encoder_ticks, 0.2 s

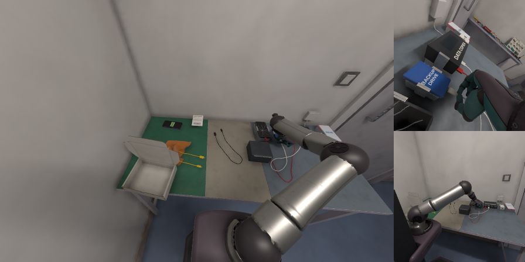R joints 51 68 52 71 86 -72 -68, 606 -347 34, 4 -2 -100, -2 -100 2, 0, tips 16 39 107, 19 52 109, 7 45 63, -10 43 56, -22 42 51. Torso joints 662. Base. Camera 21 159 728, 68 7 -73, 10 -100 0
2623,2826,2635,2852,3023,1231,1270,0,16,39,107,19,52,109,7,45,63,-10,43,56,-22,42,51,662,0,0,2048

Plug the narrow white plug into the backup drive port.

2604,2835,2637,2822,3026,1226,1258,0,22,64,88,25,28,88,7,45,64,-10,43,56,-21,42,51,663,0,0,2048
